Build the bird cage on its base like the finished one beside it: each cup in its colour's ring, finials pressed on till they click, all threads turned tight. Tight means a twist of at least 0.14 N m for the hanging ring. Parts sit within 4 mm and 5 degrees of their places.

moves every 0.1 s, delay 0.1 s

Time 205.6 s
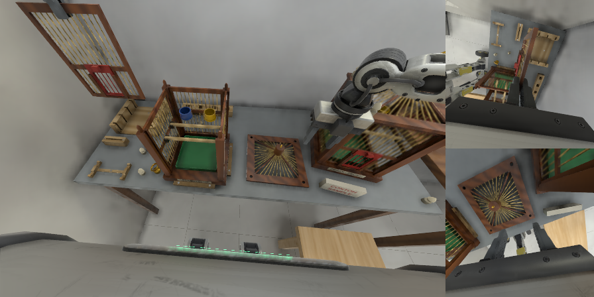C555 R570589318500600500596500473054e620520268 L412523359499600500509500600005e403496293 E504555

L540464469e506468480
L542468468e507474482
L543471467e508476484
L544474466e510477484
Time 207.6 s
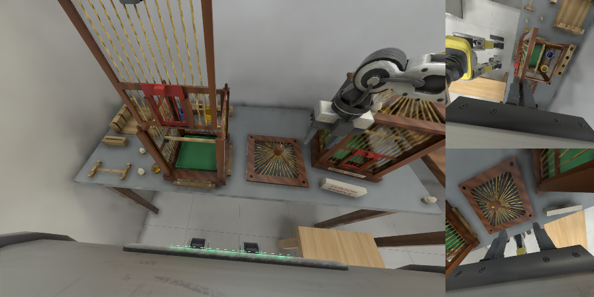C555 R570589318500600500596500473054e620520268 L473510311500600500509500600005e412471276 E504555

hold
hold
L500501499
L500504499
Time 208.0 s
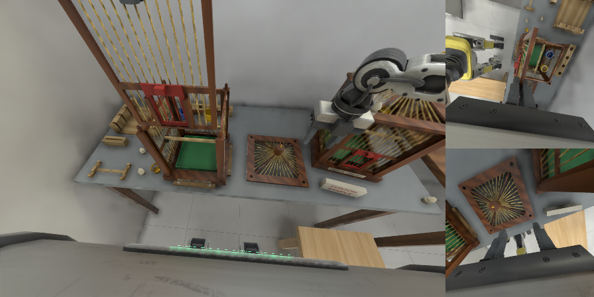C555 R570589318500600500596500473054e620520268 L473510311500600500509500600005e412471276 E504555

L500505499
L500505500
L500505500
L500506500
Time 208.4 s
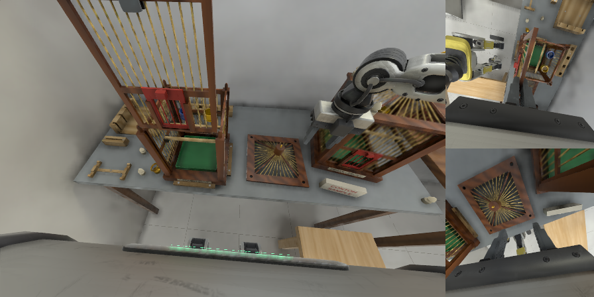C555 R570589318500600500596500473054e620520268 L473512311500600500509500600005e411471276 E504555

L500506500
L500505500
L500505500
L500505500
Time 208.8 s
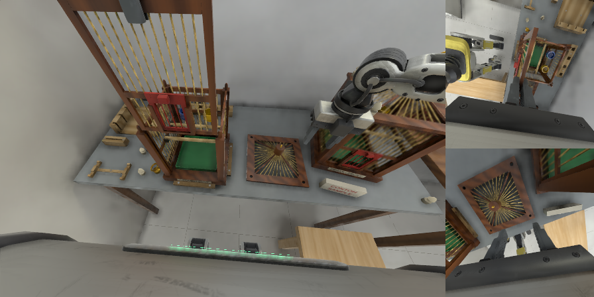C555 R570589318500600500596500473054e620520268 L473515311500600500509500600005e411472277 E504555

L500506500
L500506500
L500505500
L500505500
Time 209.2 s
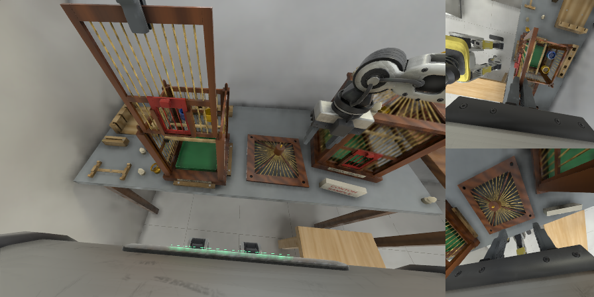C555 R570589318500600500596500473054e620520268 L473518311500600500509500600005e410473277 E504555

L500505500
L500504500
hold
hold
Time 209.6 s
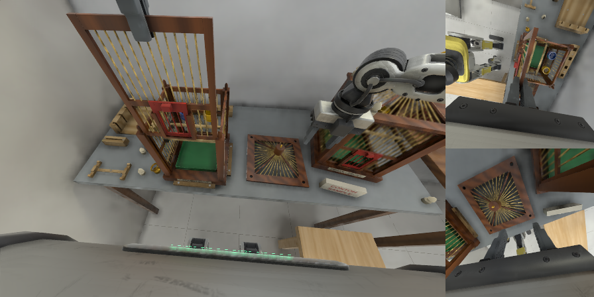C555 R570589318500600500596500473054e620520268 L473520311500600500509500600005e410473278 E504555

L500502500
L500514500
L499528500501500500500
L499537500
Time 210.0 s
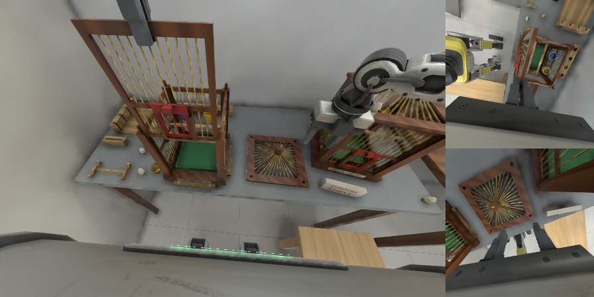C555 R570589318500600500596500473054e620520268 L473522311500600500509500600005e409474279 E504555

L500540500e496508507
L500541500e498508508
L500540500e499509509
L500540500e500510511
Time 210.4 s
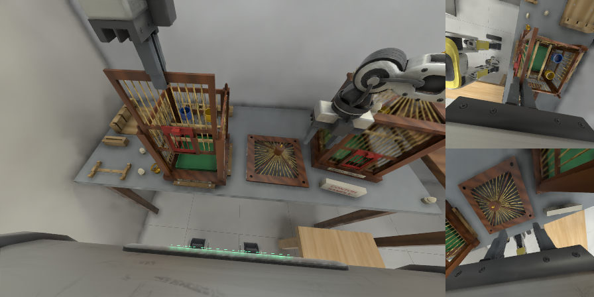C555 R570589318500600500596500473054e620520268 L473540311500600501509499600005e407478282 E504555

L500540500e501510512
L500541500e503511513
L500541500e504512513
L500539500e505511513
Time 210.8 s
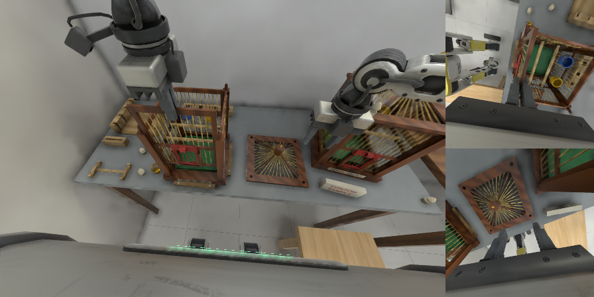C555 R570590318500600500596500473054e620520268 L473558311500600501509499600005e408483287 E504555

L500535500
L500526500
L500516500
L500511500
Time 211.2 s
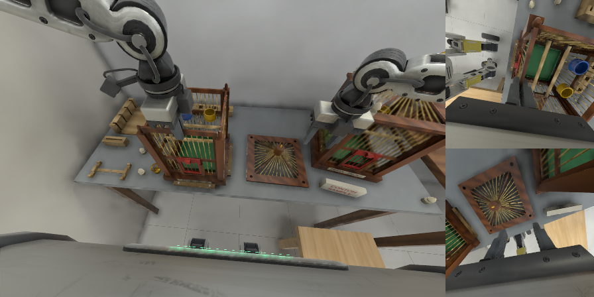C555 R570590318500600500596500473054e620520268 L473573311500600501509499600005e410487292 E504555

L500509500
L500505500
hold
L500501500
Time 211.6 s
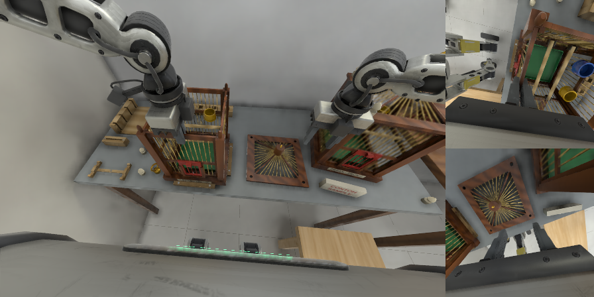C555 R570590318500600500596500473054e620520268 L473576311500600501509499600005e411489294 E504555

hold
L500500500
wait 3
L500500500500500500519
hold
L500501500
hold
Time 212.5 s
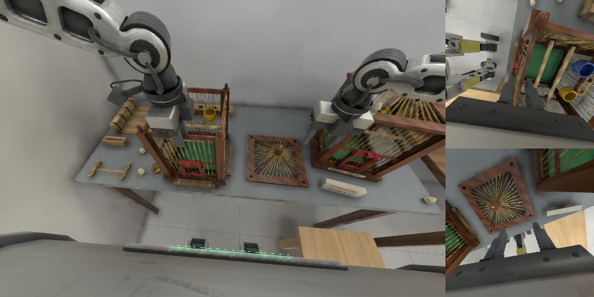C555 R570590318500600500596500473054e620520268 L473576311500600501509499600024e411489294 E504555

hold
L500493500
L500484500
L500480500
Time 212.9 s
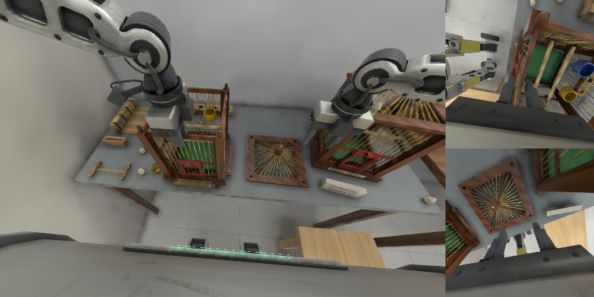C555 R570590318500600500596500473054e620520268 L473575311500600501509499600024e410489293 E504555

L500481500
L500487500
L500493500
L500497500
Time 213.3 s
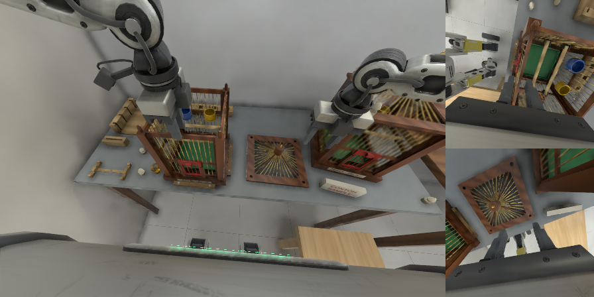C555 R570590318500600500596500473054e620520268 L473568311500600501509499600024e409486291 E504555

hold
hold
hold
B507500500
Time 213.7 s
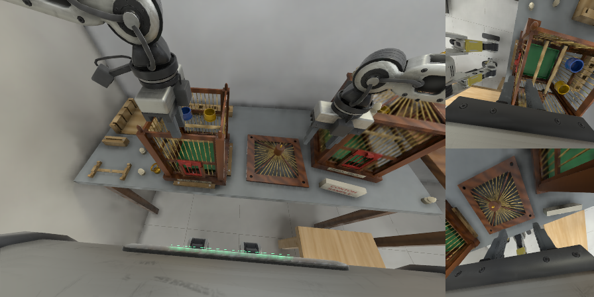C555 R570590318500600500596500473054e620520268 L473567311500600501509499600024e409486290 E504555

B522500500
B536500500
B542500500
B538500500
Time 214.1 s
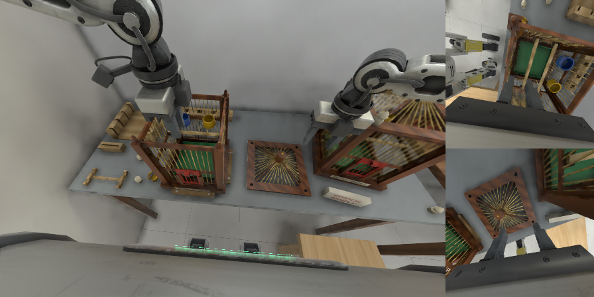C555 R570590318500600500596500473054e620520265 L473567311500600501509499600024e408486288 E504555

B524500500
hold
hold
hold
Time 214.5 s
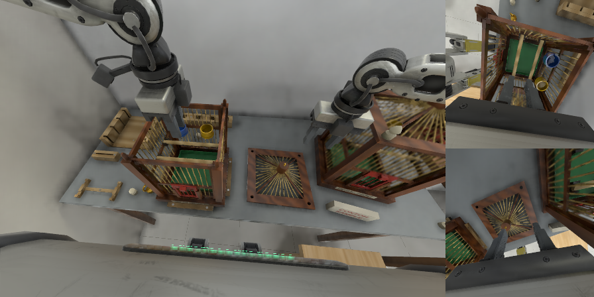C555 R570590318500600500596500473054e620520268 L473567311500600500509500600024e409486290 E504555

hold
hold
hold
hold
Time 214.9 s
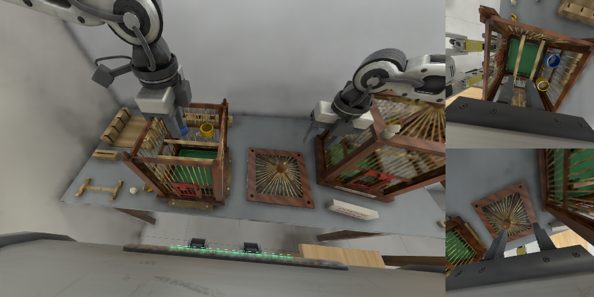C555 R570590318500600500596500473054e620520268 L473567311500600501509499600024e409486290 E504555

R491501499500498500500 L492487502
R481505497500496500500 L481474505
R470522495500494500500 L463472510
R466539494500492500500 L449477514
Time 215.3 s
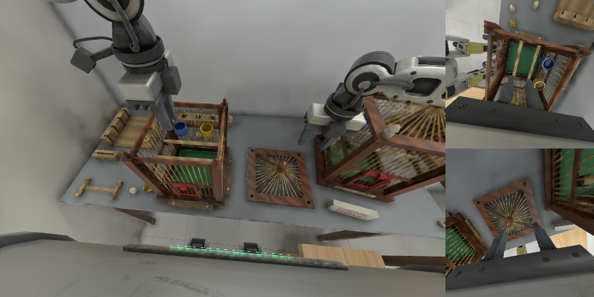C555 R565592317500600500597500477054e618521270 L467560313500600501509499600024e404486287 E504555

R472544495500492500500 L441484517e458525473
R482537497500494501500 L438489517
R491523499500497501500 L437494517
R497510499 L437497518e475531480
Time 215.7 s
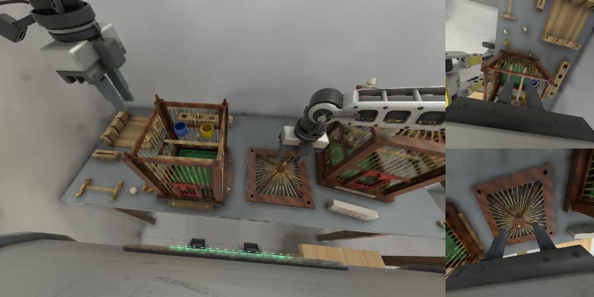C555 R554609315500600500599500487054e612528279 L442553320501600501509499600024e387495275 E504555

R500503500501499500500 L437499518e480528482
L438502517499500501500e486520484
R500500500500500500500 L447504514
L459505511
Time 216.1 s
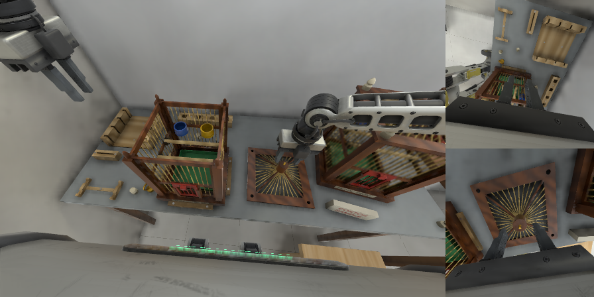C555 R554610315500600500599500488054e611529280 L415553327501600500509500600024e378507267 E504555

L475504507
L489503504
L497501502
hold
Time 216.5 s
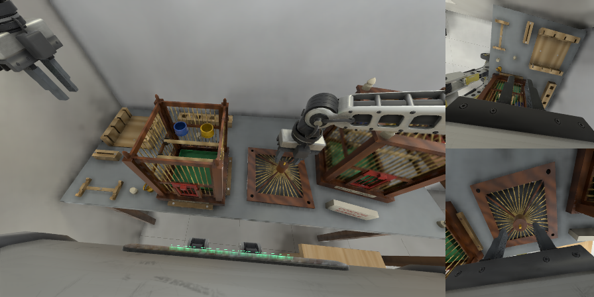C555 R554610315500600500599500488054e611529280 L406555329500600500509500600024e376510265 E504555

hold
R500509500
R500519500
R500524499e496508504
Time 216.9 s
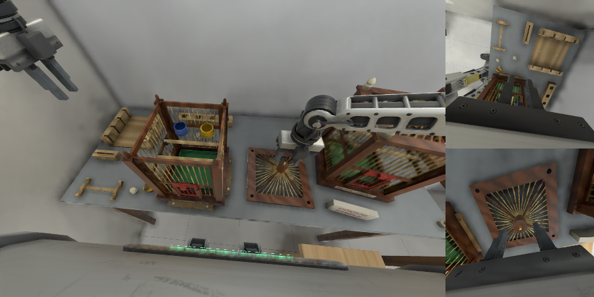C555 R554613315500600500599500488054e611529280 L406555330500600500509500600024e376510265 E504555

R501525499e496507504
R501521499
R500515499
R500507500
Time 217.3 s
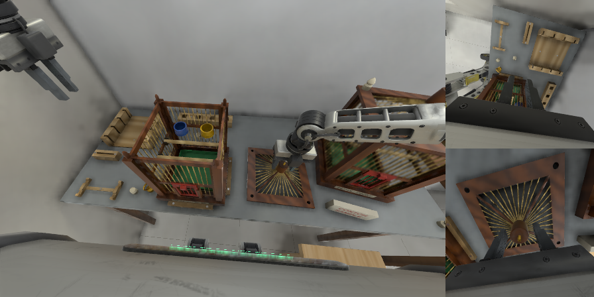C555 R554622315500600500599500488054e609533282 L406555330500600500509500600024e376510265 E504555

R500503500
hold
hold
R500499500500500500460
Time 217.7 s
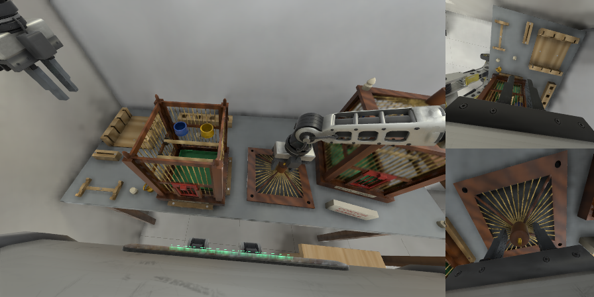C555 R554624315500600500599500488054e609535282 L406555330500600500509500600024e376510265 E504555

R500499500500500500460
R500500500500500500460
R500500500500500500490
R500497500500500500490
R499482500500500500490
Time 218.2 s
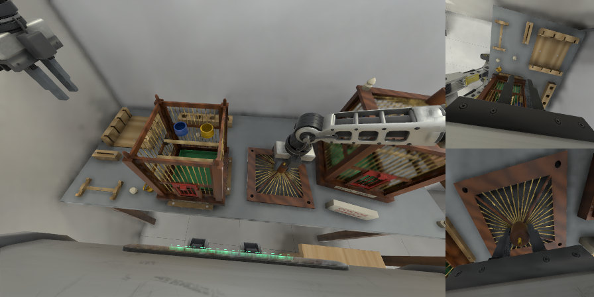C555 R554624315500600500599500488033e609535282 L406555330500600500509500600024e376510265 E504555

R499464501
R497448501
R495439500
R493435500e502470496
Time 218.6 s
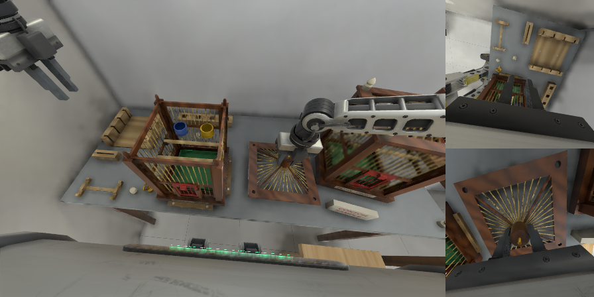C555 R553610315500600500599500488033e611528280 L406555330500600500509500600024e376510265 E504555

R491435500499499500500e499470498
R487436501e495471501
R483437501e491472504
R479438501e485472508
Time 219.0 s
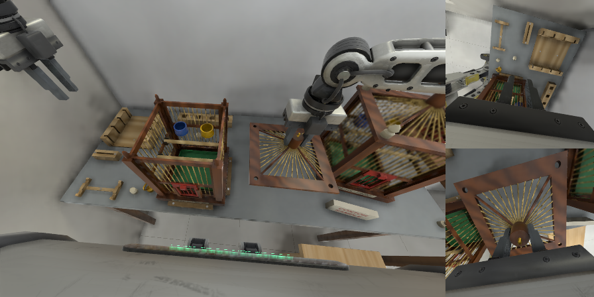C555 R549581315500600500599500489033e611516279 L406555330500600500509500600024e376510265 E504555

R476440501e482471509
R472442501
R468444501501499500500
R463447501
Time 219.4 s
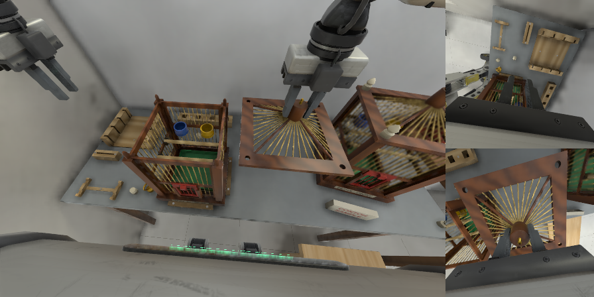C555 R539555315500600499599500489033e603503283 L406555330500600500509500600024e376510265 E504555

R459449501
R455453502
R451458502
R446466502
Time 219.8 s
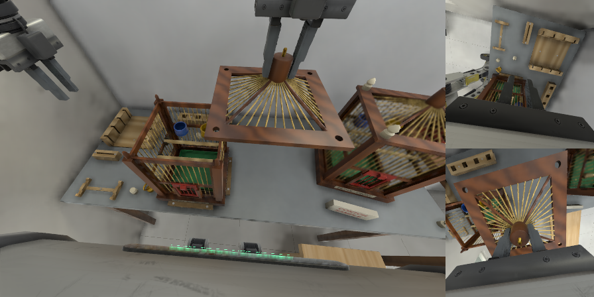C555 R521533316500600500599500490033e587491289 L406555330500600500509500600024e376510265 E504555

R442474501500499501500e443481505
R439486502
R438499502
R443518502
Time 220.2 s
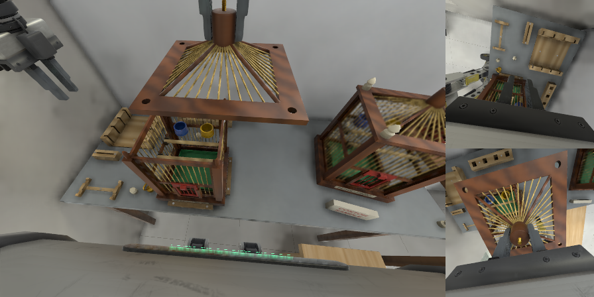C555 R496521317500600500600500490033e562483292 L406555330500600500509500600024e376510265 E504555

R452536502
R469547502
R483549501
R494541501
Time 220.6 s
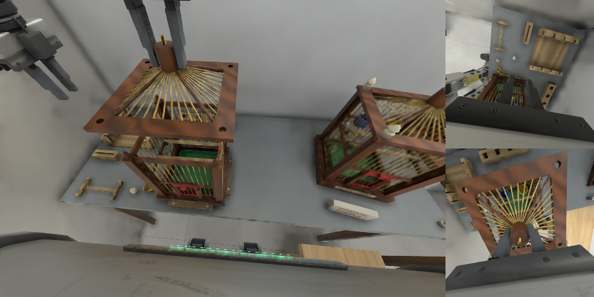C555 R476534317500600500600500490033e544489294 L406555330500600500509500600024e376510265 E504555

R498530500
R500518500
R501510500
R501504501
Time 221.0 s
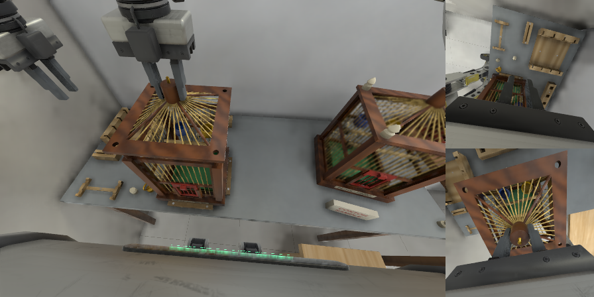C555 R474548317500600500600500490033e544495298 L406555330500600500509500600024e376510265 E504555

R500502500
hold
R500500500
hold
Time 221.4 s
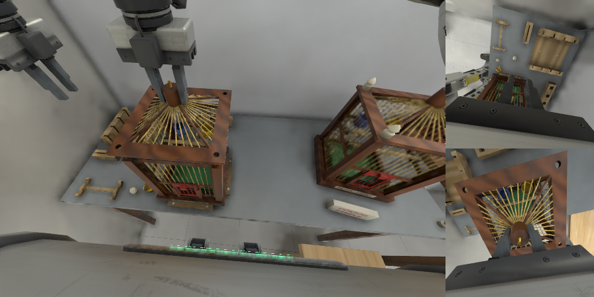C555 R474549317500600500600500490033e544495298 L406555330500600500509500600024e376510265 E504555

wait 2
R500502499500499499500
R500504499
R500505499
R500505500
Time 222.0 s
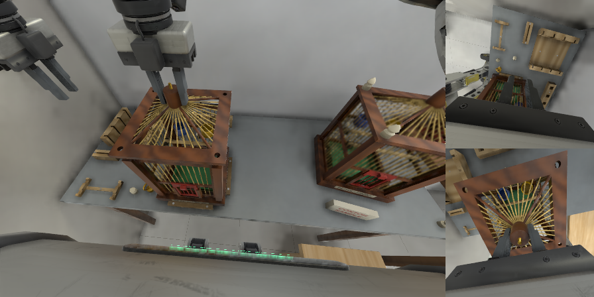C555 R474551317500600500600500491033e543495298 L406555330500600500509500600024e376510265 E504555

R501505500
R501505500
R500505500
R500505500
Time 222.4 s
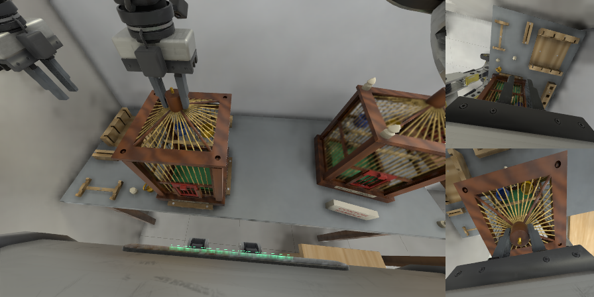C555 R474553317500600500600500491033e543497298 L406555330500600500509500600024e376510265 E504555

R500505500
R500505500
R500505500
R500505500
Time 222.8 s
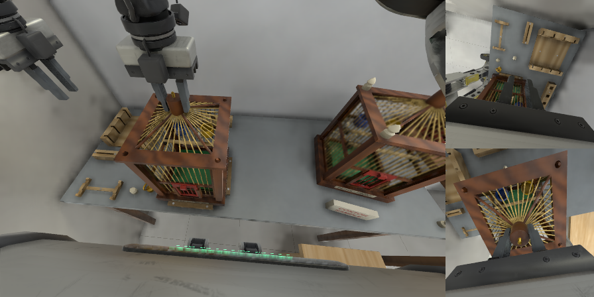C555 R474556317500600500600500491033e544497299 L406555330500600500509500600024e376510265 E504555

R500503500
hold
hold
R500501500500500500515
hold
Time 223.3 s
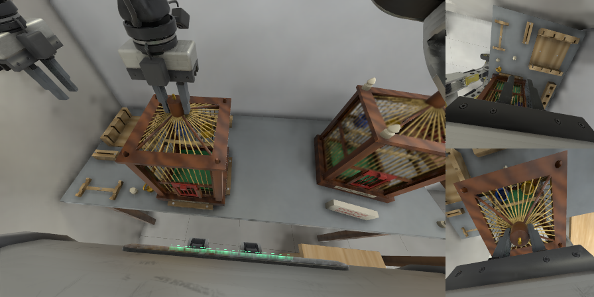C555 R474557317500600500600500491033e544498299 L406555330500600500509500600024e376510265 E504555

hold
hold
R500492500
R500475500
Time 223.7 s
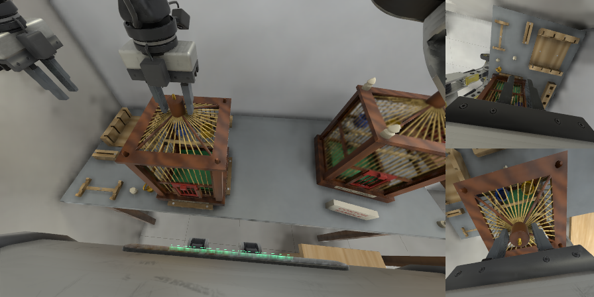C555 R474557317500600500600500491048e544498299 L406555330500600500509500600024e376510265 E504555

R502463499
R507463499
R519470498501498500500
R538480497502496500500
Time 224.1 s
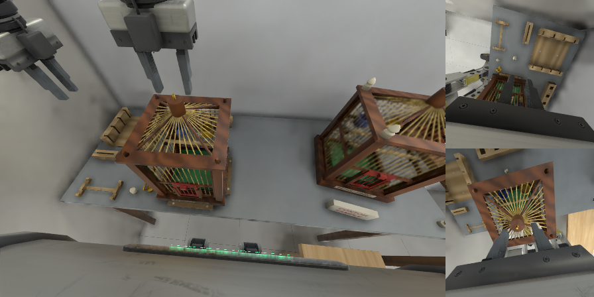C555 R478541317500600501600500492048e547491296 L406555330500600500509500600024e376510265 E504555

R553488495502495500500
R561493494502495500500
R564497494502495500500
R565500494501494500500
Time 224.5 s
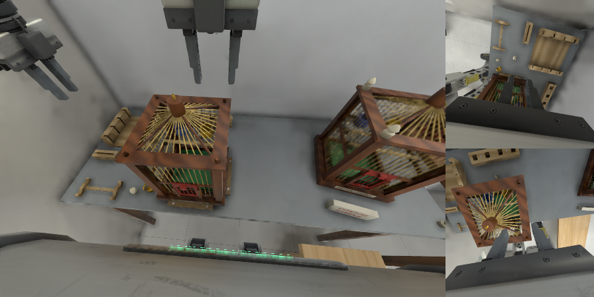C555 R499537315499600504600501499048e566489295 L406555330500600500509500600024e376510265 E504555

R566502494501494500500
R566503494502494500500e560511473
R566504494502493500500
R566504495502493499500
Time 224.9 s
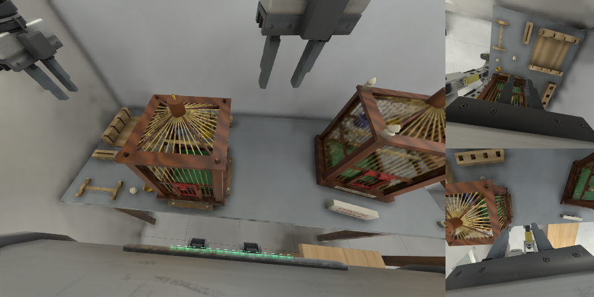C555 R528538312498600507600502508048e593493286 L406555330500600500509500600024e376510265 E504555

R566505495501493499500
R565505495501493499500
R565506496502493499500
R566506496502493499500e531524455
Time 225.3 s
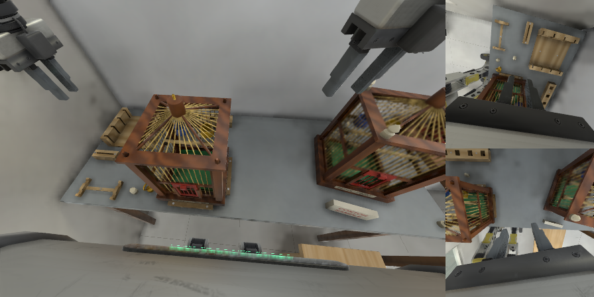C555 R556540310497599510598501519048e614503269 L406555330500600500509500600024e376510265 E504555

R566506496502493499500e525524455
R565506497502492498500e519523458
R566506498501491498500e513521464
R566506499501491498500e510519466
